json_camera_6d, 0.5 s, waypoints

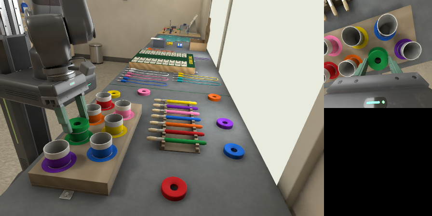R -228 37 538, 11 91 40, -30 41 -86, 58. Camera 382, 7 -89 -46
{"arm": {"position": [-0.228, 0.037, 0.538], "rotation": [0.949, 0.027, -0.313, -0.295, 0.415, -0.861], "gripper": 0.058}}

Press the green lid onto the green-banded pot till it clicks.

{"arm": {"position": [-0.226, 0.038, 0.538], "rotation": [0.950, 0.033, -0.311, -0.296, 0.419, -0.858], "gripper": 0.073}}
